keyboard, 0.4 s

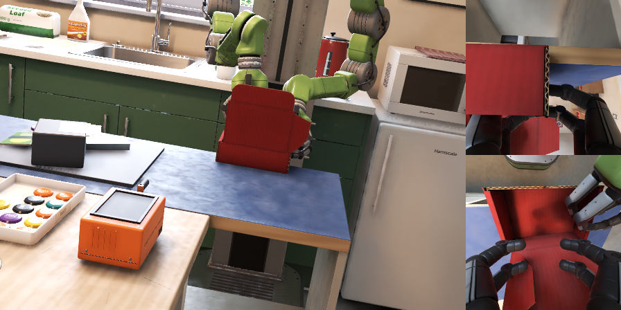R 96 355 1413, 15 96 -23, 98 -17 -9, 47, tips 18 -32 131, 18 32 130, -18 32 131, -18 -32 131. L 209 409 1420, -9 53 -85, 99 1 -11, 5, tips 19 9 129, 18 -12 129, -18 -6 130, -18 4 130. Base. Camera 452, 4 29 96, 99 -14 0

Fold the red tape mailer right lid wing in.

R> d1 f3 s27 q1 L> x5
